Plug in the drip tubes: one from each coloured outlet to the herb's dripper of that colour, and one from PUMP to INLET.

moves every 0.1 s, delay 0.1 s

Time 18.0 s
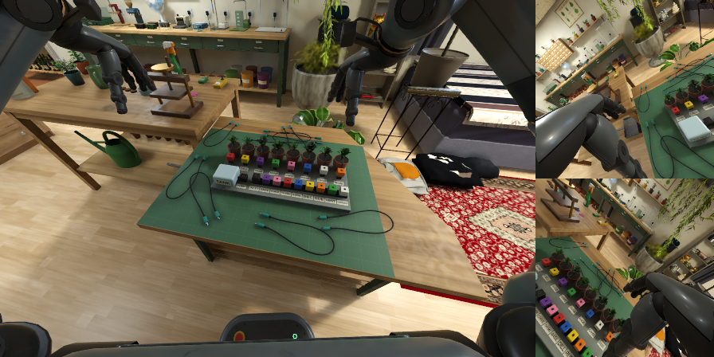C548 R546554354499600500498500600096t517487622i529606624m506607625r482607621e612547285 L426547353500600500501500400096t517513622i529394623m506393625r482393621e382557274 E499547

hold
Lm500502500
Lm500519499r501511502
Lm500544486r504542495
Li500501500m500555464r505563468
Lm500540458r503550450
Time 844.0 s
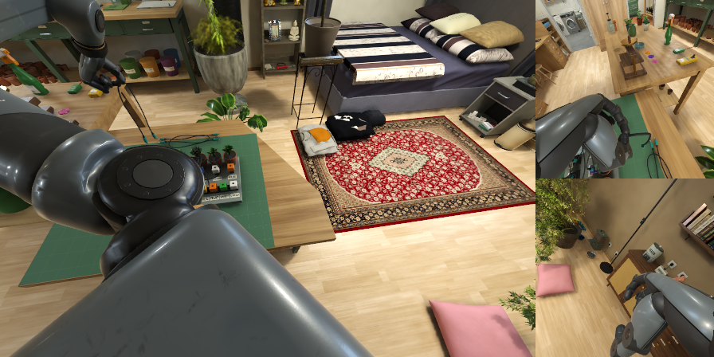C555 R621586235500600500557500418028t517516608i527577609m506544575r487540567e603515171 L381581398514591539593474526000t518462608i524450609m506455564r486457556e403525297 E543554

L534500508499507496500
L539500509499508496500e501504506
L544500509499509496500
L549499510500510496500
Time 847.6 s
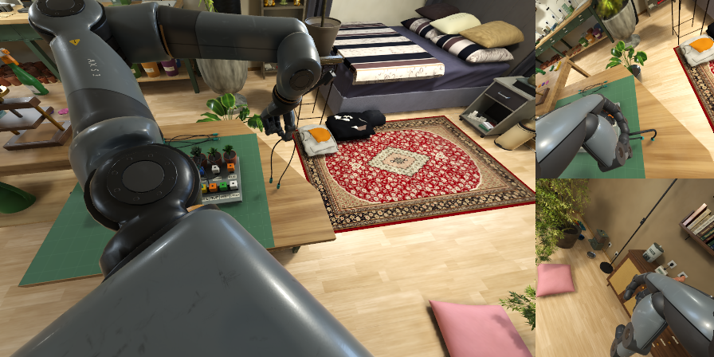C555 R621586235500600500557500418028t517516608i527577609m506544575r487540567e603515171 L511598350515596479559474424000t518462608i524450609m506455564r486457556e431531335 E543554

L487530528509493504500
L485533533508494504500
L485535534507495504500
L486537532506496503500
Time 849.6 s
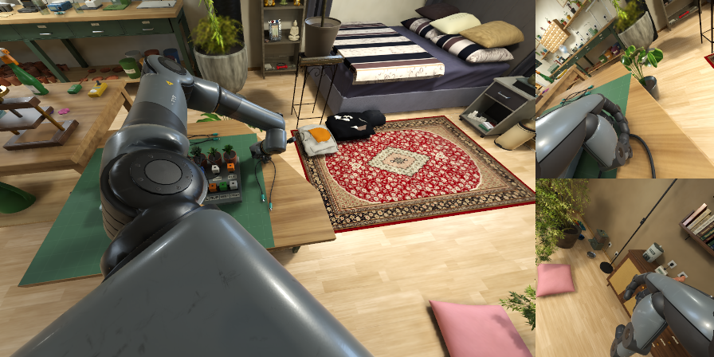C555 R621585235500600500557500418028t517516608i527577609m506544575r487540567e603515171 L495660385500600499563499422000t518462608i524450609m506455564r486457556e447553345 E543554

hold
hold
L500500500i499512491
Lt501495497i500503496m500500502r500501502
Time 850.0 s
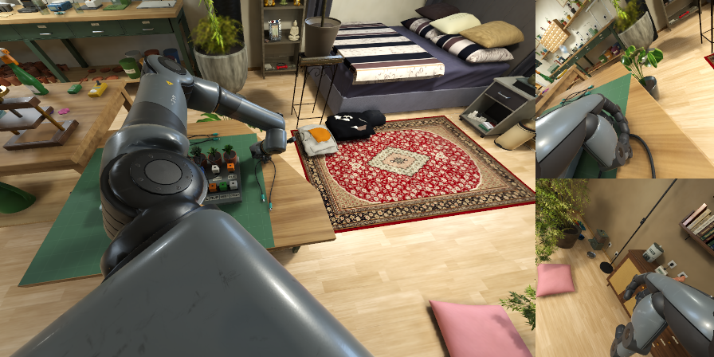C555 R621585235500600500557500418028t517516608i527577609m506544575r487540567e603515171 L495660385500600499563499422000t518462608i524450609m506455564r486457556e447553345 E543554

Lt499510500i501486500m500500506r500501505
Lt499519501i502475500m500501510r500502509
Lt500521502i503475501r500501508
Lt500514501i501486500m500500505
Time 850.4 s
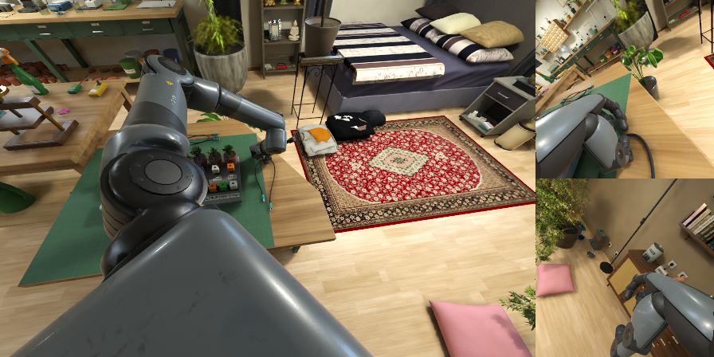C555 R621585235500600500557500418028t517516608i527577609m506544575r487540567e603515171 L495660385500600499563499422014t517475608i526432609m506456572r487459563e447553345 E543554

Lt500506499m500500502r500500502
hold
hold
hold
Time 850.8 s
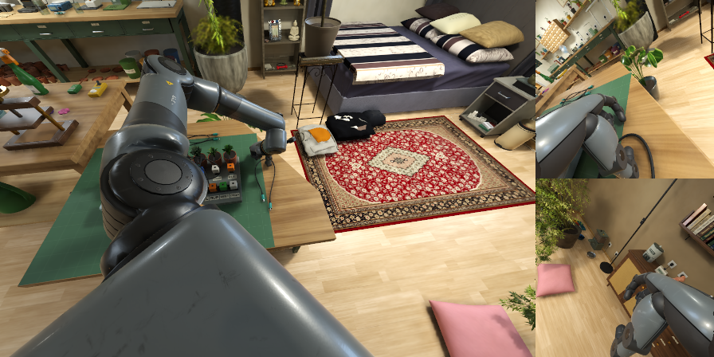C555 R621585235500600500557500418028t517516608i527577609m506544575r487540567e603515171 L495660385500600499563499422027t517484608i527424609m506456575r487460567e447553345 E543554

hold
L501500499
L501500498
L501500498
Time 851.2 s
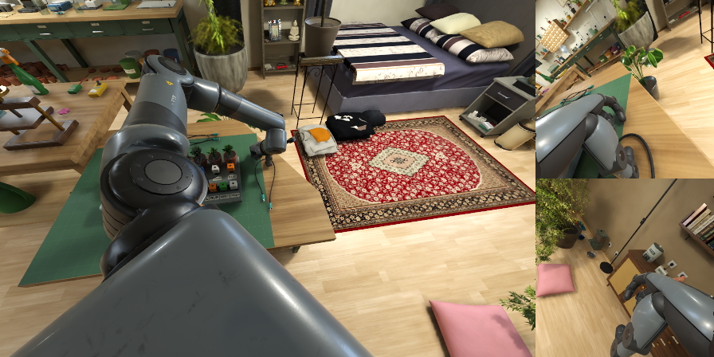C555 R621585235500600500557500418028t517516608i527577609m506544575r487540567e603515171 L495660385500600499563499422027t517484608i527424609m506456575r487460567e447553345 E543554

L501499497
L502498496
L502495495
L502490494
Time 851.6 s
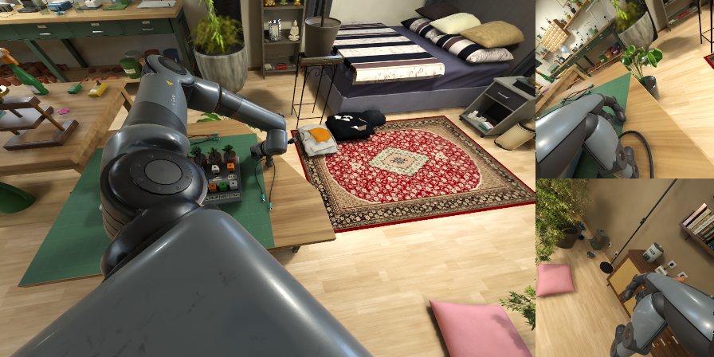C555 R621585235500600500557500418028t517516608i527577609m506544575r487540567e603515171 L496659383500600499563500422027t517484608i527424609m506456575r487460567e447553345 E543554

L503485494
L502478494
L502471495
L501463498
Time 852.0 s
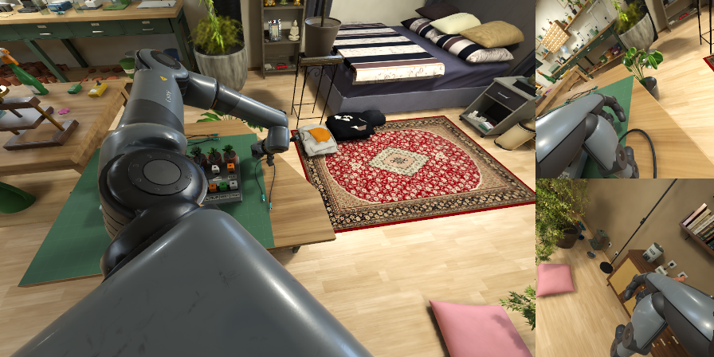C555 R621585235500600500557500418028t517516608i527577609m506544575r487540567e603515171 L497651381500600500563500422028t517484608i527424609m506456575r487460567e443548344 E543554

L500461499
L500474500
hold
hold
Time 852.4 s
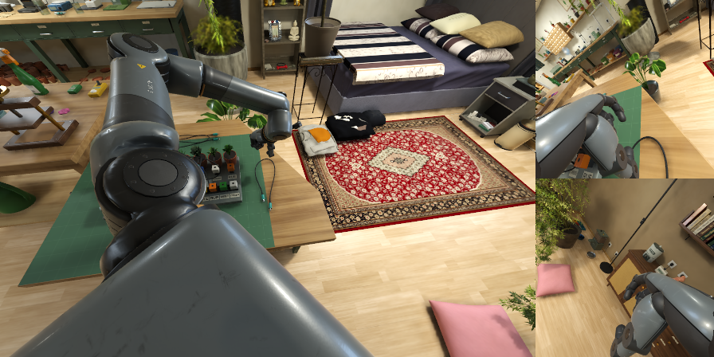C555 R621585235500600500557500418028t517516608i527577609m506544575r487540567e603515172 L497638381500600500563500422028t517484608i527424609m506456575r487460567e440543343 E543554

hold
hold
L499499495500496502500t500497500i500503500
L499498490499491503500t500492500i499508500
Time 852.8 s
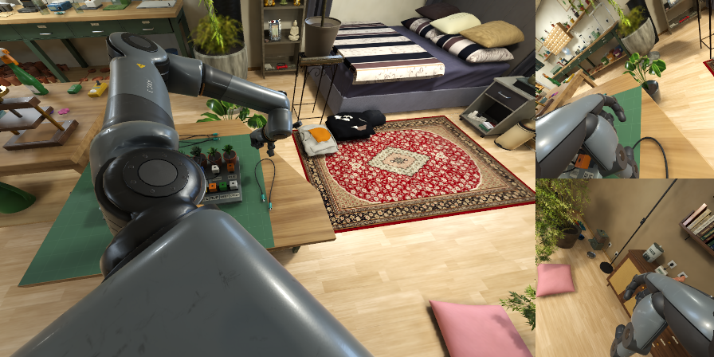C555 R621585235500600500557500418028t517516608i527577609m506544575r487540567e603515171 L497638380500600499563500423027t517484608i527424609m506456575r487460567e440544343 E543554

L500498487498488505500i500504500
L500498485497486506500t501497499i500503499m500500499r500500499e516503506
L500498483496484506500t500502500i500502500m500500501r500501500
L500497483495484505500t500499500i500505500m500500501r500500501
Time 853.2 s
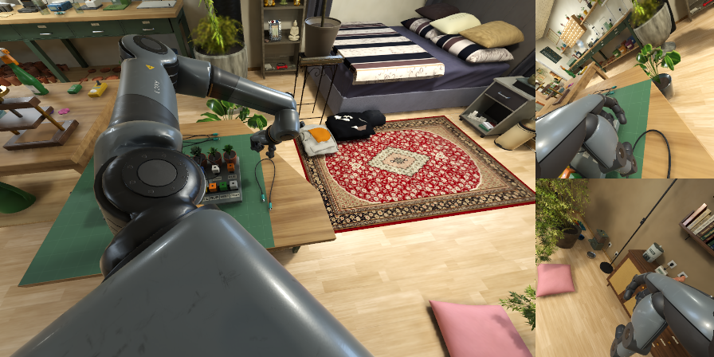C555 R621585235500600500557500418028t517516608i527577609m506544575r487540567e603514171 L496637374492600495577503436018t518477607i526430609m506456574r487460566e446545345 E543554

L499498483495484505500r500500501
L499499483495484505500t500496500i500504500
L499500483494484505500t500496500m500500499
L500500483494484504500
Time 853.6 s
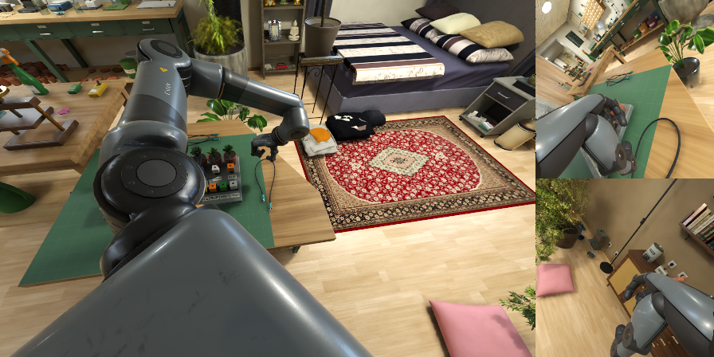C555 R621585235500600500557500418028t517516608i527577609m506544575r487540567e603515171 L496636366487598486590506456013t517475608i526435609m506456576r487460567e451548346 E543554

L500501483494485504500t500499499i500503499r500500499
L499501484494485504500t500495498i499507497m500500497r500500497
L499501484494484503500t500501500i500501500m500500501r500500499
L499502484494484503500t500500501i500497501m500500501r500500501
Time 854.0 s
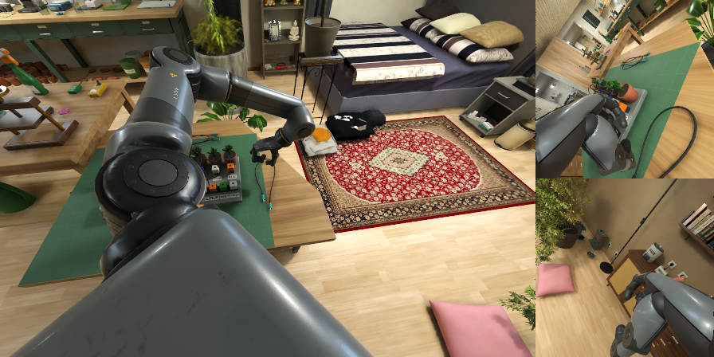C555 R621585235500600500557500418028t517516608i527577609m506544575r487540567e603515171 L496637359486595474597508478007t517471606i525440607m506456573r487460565e453551347 E543554

L499503484493485502500
L499503483493484502500
L499504484493484502500
L499505483493484501500
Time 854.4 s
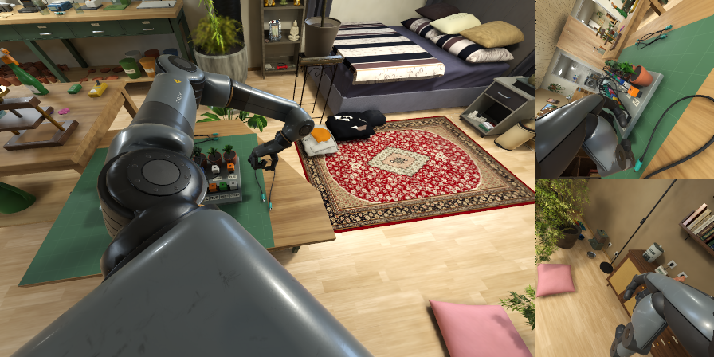C555 R621585235500600500557500418028t517516608i527577609m506544575r487540567e603515171 L495638351490592462599511501010t517472608i526436609m506456575r487460567e453555347 E543554

L498505484493484500500
L498505484492484500500
L499505484493485500500
L499505484493485499500
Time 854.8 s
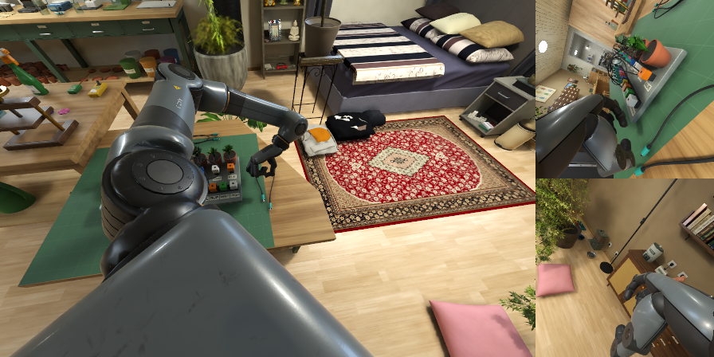C555 R621585235500600500557500418028t517516608i527577609m506544575r487540567e603515171 L495640344500587451596514523010t517472608i526436609m506456575r487460567e450558346 E543554

L499505486494487499500
L499504490495490499500
L499502495
L499500498499498500500
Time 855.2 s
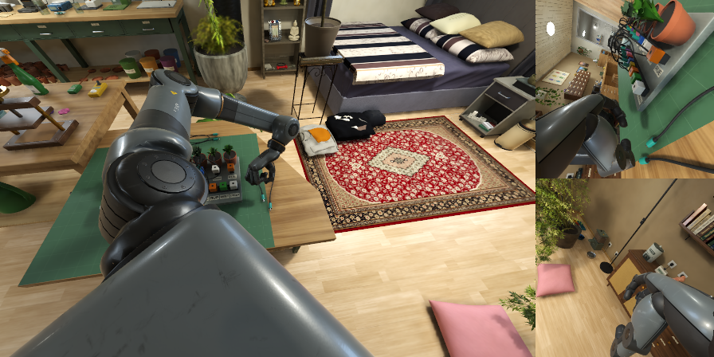C555 R621585235500600500557500418028t517516608i527577609m506544575r487540567e603515171 L495641338509583445591515539010t517472608i526436609m506456575r487460567e447560345 E543554

hold
L500500500
L500502499
L502509492498498499500
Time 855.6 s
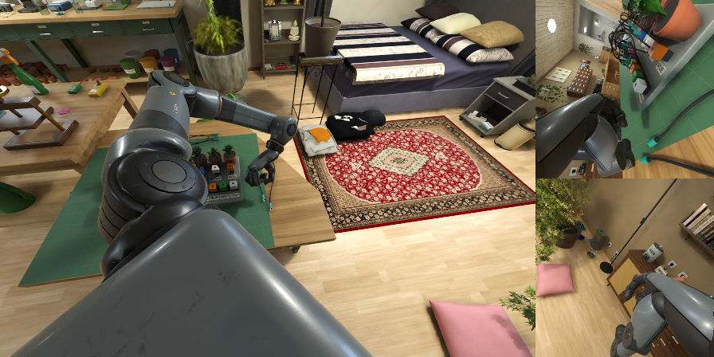C555 R621585235500600500557500418028t517516608i527577609m506544575r487540567e603515171 L495641338510583444591516539010t517472608i526436609m506456575r487460567e447560345 E543554

L504518486497496499500
L503526490e509512501
L501529497
L500525500
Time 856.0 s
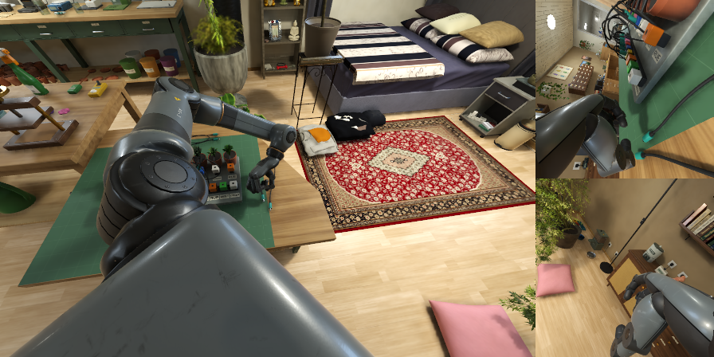C555 R621585235500600500557500418028t517516608i527577609m506544575r487540567e603515171 L496650334512581443589516542010t517472608i526436609m506456575r487460567e450565345 E543554

L500520500
L500514500
L500509500
L499505500
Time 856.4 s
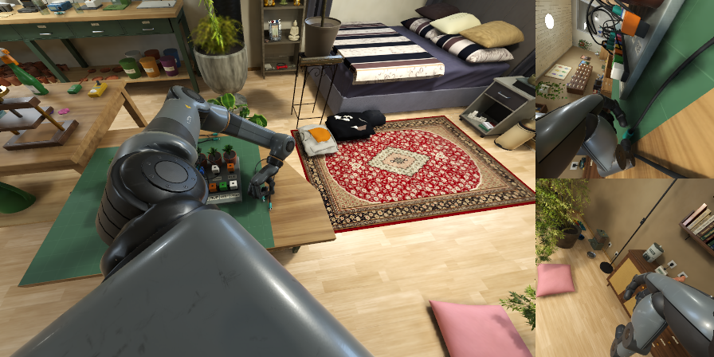C555 R621585235500600500557500418028t517516608i527577609m506544575r487540567e603515171 L496658334513581442589516542010t517472608i526436609m506456575r487460567e452569345 E543554

hold
hold
hold
hold
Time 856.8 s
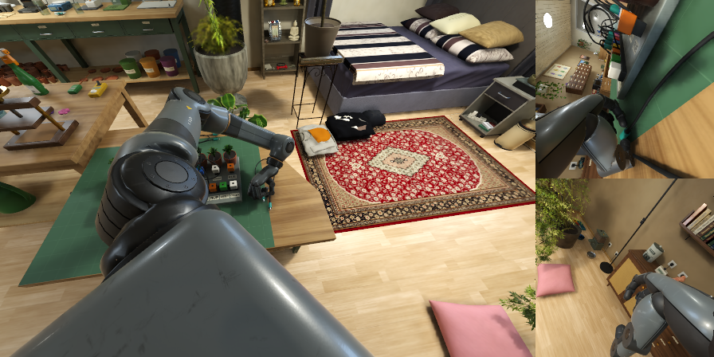C555 R621586235500600500557500418028t517516608i527577609m506544575r487540567e603515172 L496658334513581443589516542009t517472607i526436609m506456575r487460567e452569345 E543554

hold
Lt501495500i500504500
L500501499
Li500504500
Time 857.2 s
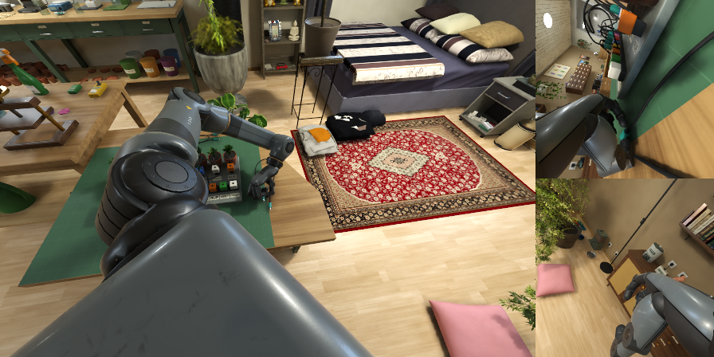C555 R621585235500600500557500418028t517516608i527577609m506544575r487540567e603515172 L496658334513581443589516542007t517470607i525437608m506456575r487460567e452569345 E543554

Lt500498500i499504500
Li500504500
Lt500498500i499504501
Lt500497500i499504501
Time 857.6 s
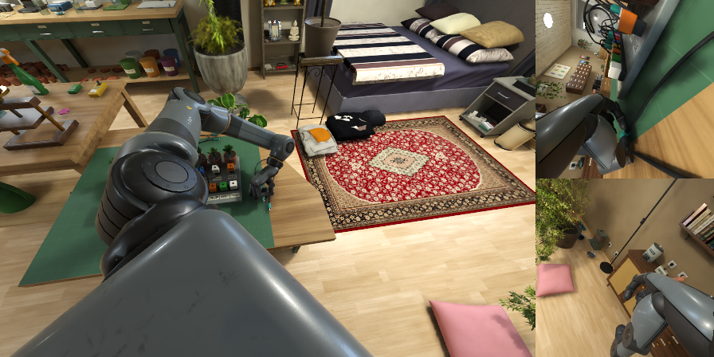C555 R621585235500600500557500418028t517516608i527577609m506544575r487540567e603515172 L497658334513581443589516542002t517467608i525442608m506456575r487460567e452569345 E543554

Lt501500500i500500501
R500500500 L501502499t501493497i499506497m500500498r500500499
Lt502487493i499512493m500500497r500500497
Lt503483491i499515490m500500497
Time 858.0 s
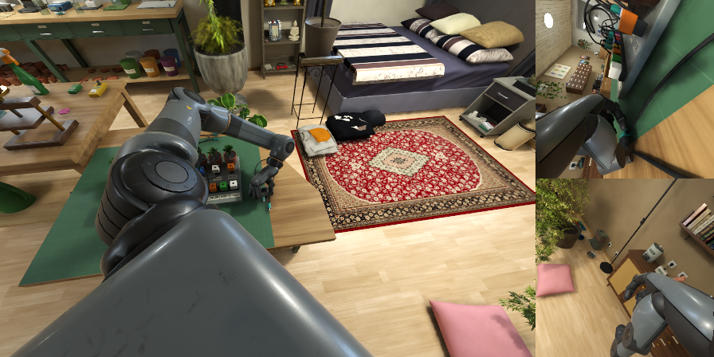C555 R621585235500600500557500418028t517516608i527577609m506544575r487540567e603515171 L497658334512581443589516542000t517466607i525443608m506456574r487460566e452569345 E543554

Lt503484492i499515491m500500497r500500497
Lm500500497r500500497
Lm500500497r500500497
Lm500500497r500500497
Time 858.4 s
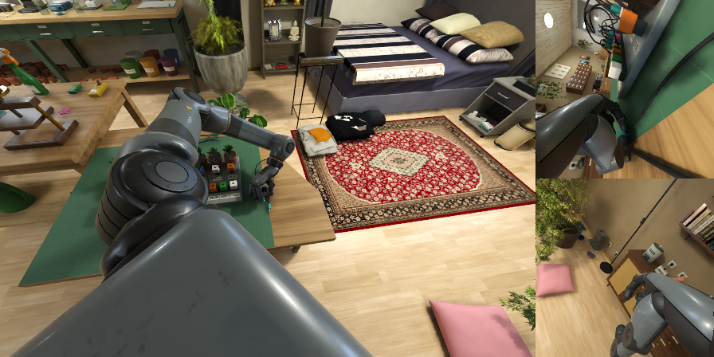C555 R621585235500600500557500418028t517516608i527577609m506544575r487540567e603515171 L497658334512581443589516542000t515464606i525443608m506456570r487460562e452569345 E543554

hold
Lm500500497r500499497
hold
Li499516491m500500497r500499498
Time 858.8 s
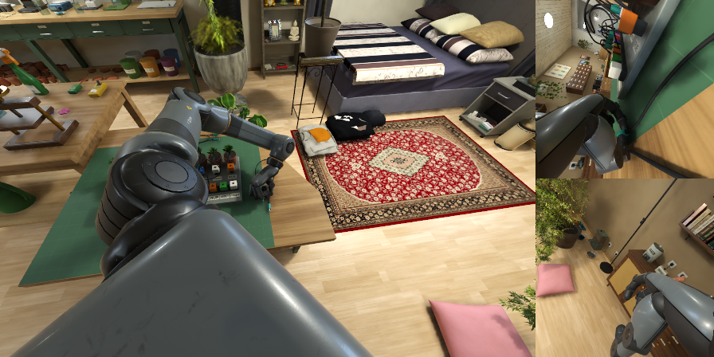C555 R621585235500600500557500418028t517516608i527577609m506544575r487540567e603515171 L497658334512581443589516542000t514463606i525443608m506456566r487459558e452569345 E543554

hold
L500502500
Lm500499499r500499499
hold
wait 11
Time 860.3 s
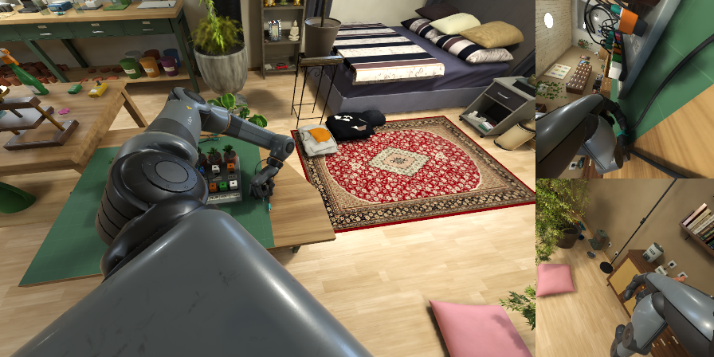C555 R621585235500600500557500418028t517516608i527577609m506544575r487540567e603515172 L496658334512581443589516542000t514463606i525443609m506455563r486457557e452569345 E543554

hold
hold
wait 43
L499492500500499500500
L498482501502498500500
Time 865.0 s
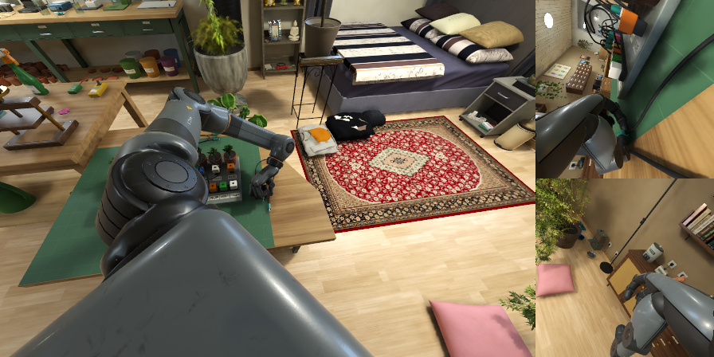C555 R621585235500600500557500418028t517516608i527577609m506544575r487540567e603515171 L496658334513581443589516542000t514463606i525444609m506455563r486457557e451568345 E543554

L495481504508496502500t505487494i499514491
L492486506513493503500t504492497i499510494m500500499r500499499
R500500500 L491489508516492504500t504494498i499508495
L491490508515492505500
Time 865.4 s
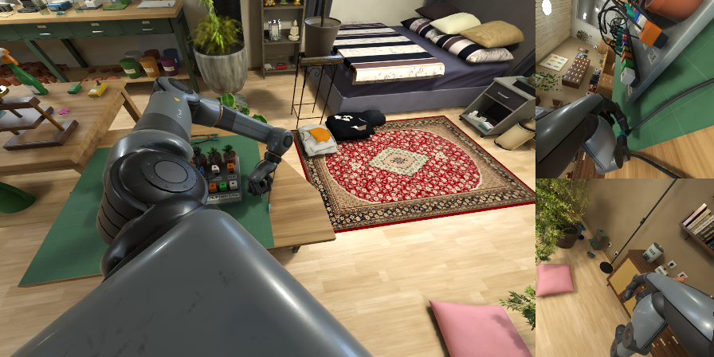C555 R621585235500600500557500418028t517516608i527577609m506544575r487540567e603515172 L494651336514589456585512551000t514464606i525444609m506455563r486457556e444560344 E543554

L491491509515492505500
L491491509515492506500m500500501r500500501
L491490508515492506500
L491491508515492506500
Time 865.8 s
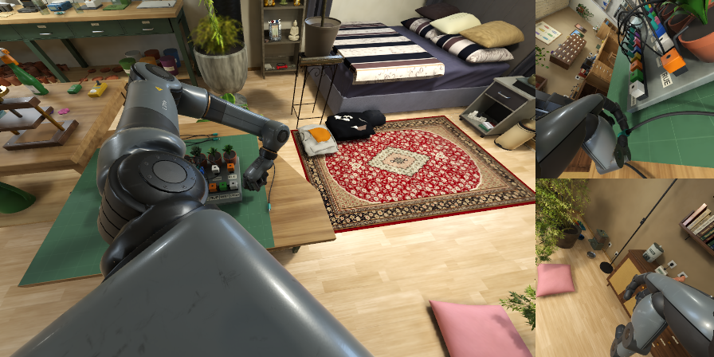C555 R621585235500600500557500418028t517516608i527577609m506544575r487540567e603514171 L490648341510597480577505563000t515464607i525444609m506455563r486457556e438553342 E543554

L491492508515492507500
L491492508514492508500
L491492508514492508500
L491493508514492508500
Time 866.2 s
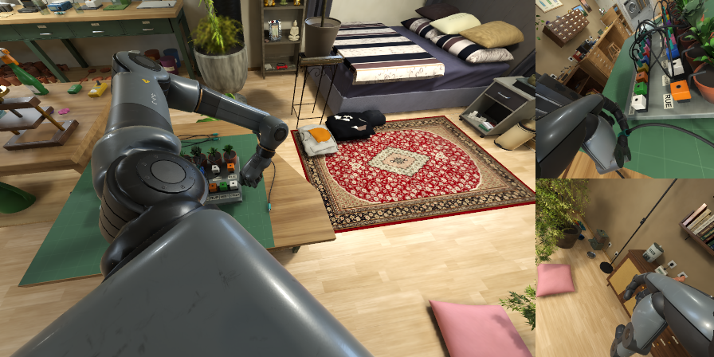C555 R621585235500600500557500418028t517516608i527577609m506544575r487540567e603514172 L485644345501600503569498572000t515464607i525444609m506455563r486457557e436549341 E543554

L491493509514492509500
L491493508513492509500
L491494508513492509500
L491495508513492510500
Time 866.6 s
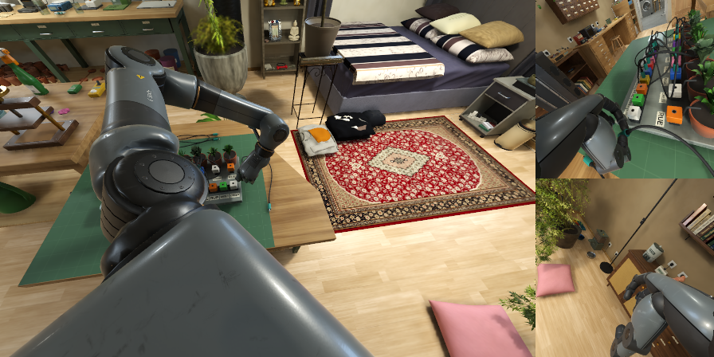C555 R621585235500600500557500418028t517516608i527577609m506544575r487540567e603514172 L481641349486596523561490579000t515464607i525444609m506455563r486457557e436548341 E543554

L491496508513492511500
L491496509513492511500
L491496509512492511500
L491497508512492511500
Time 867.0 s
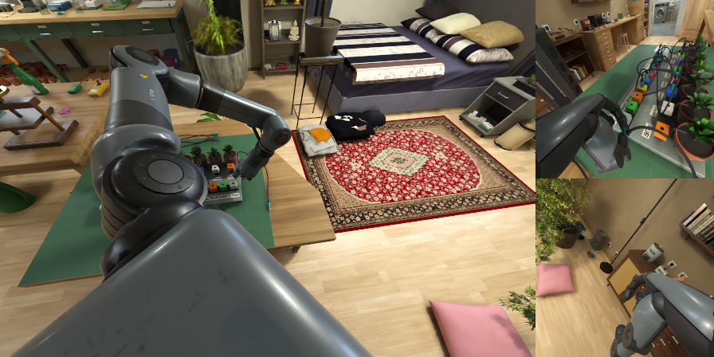C555 R621585235500600500557500418028t517516608i527577609m506544575r487540567e603514171 L476639354468586539553483583000t515464607i525444609m506455563r486457557e438549342 E543554

L491497509512492511500
L491497509511492512500e513504505
L491498509510492513500e513503505
L491498509511492513500
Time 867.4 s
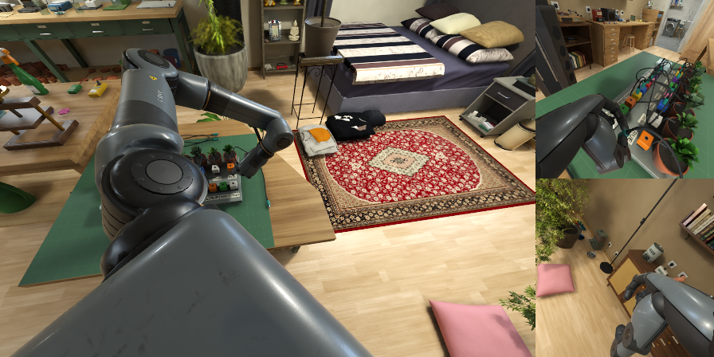C555 R621585235500600500557500418028t517516608i527577609m506544575r487540567e603515171 L472637358449572547546477585000t515464607i525444609m506455563r486457557e443550344 E543554

L491498509511492513500
L491498508510492512500
L492498507508493510500
L493499505506495508500
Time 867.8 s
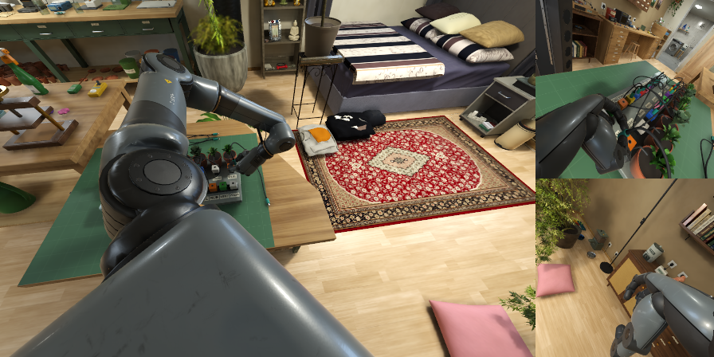C555 R621585235500600500557500418028t517516608i527577609m506544575r487540567e603514171 L467635362431553550541471587000t515464607i525444609m506455563r486457557e448553346 E543554

L496500503503498505500t502493497i499507496
hold
L500499500
L500499500500500500500
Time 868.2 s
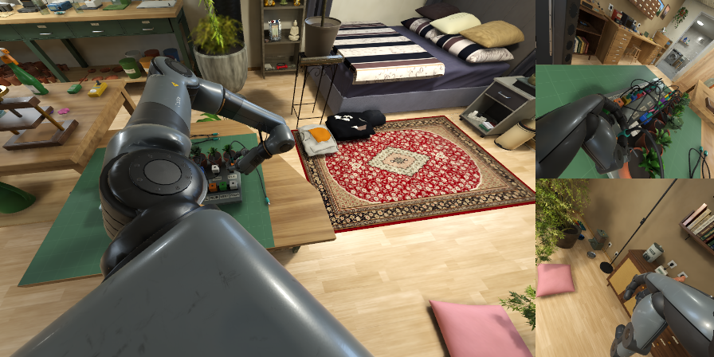C555 R621585235500600500557500418028t517516608i527577609m506544575r487540567e603514171 L466635363427546550540470587000t514464607i525444609m506455563r486457557e449554346 E543554

hold
hold
hold
hold
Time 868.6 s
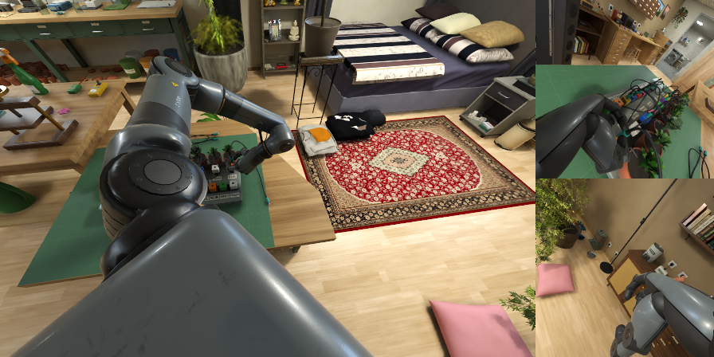C555 R621585235500600500557500418028t517516608i527577609m506544575r487540567e603514171 L466635364427546550540470587000t514464607i525444609m506455563r486457557e449554346 E543554

hold
hold
hold
hold
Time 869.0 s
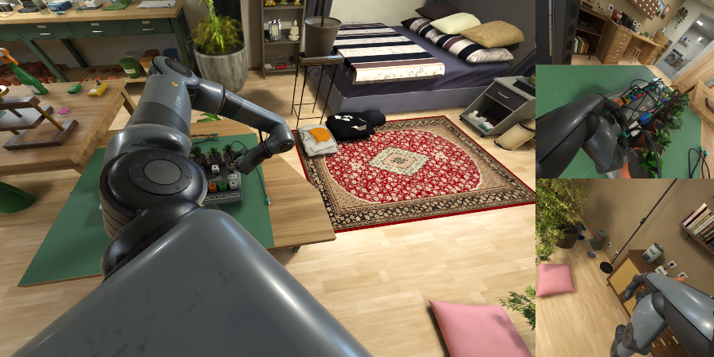C555 R621585235500600500557500418028t517516608i527577609m506544575r487540567e603514171 L466635364427546550540470587000t514464607i525444609m506455563r486457557e449554346 E543554

hold
hold
hold
hold
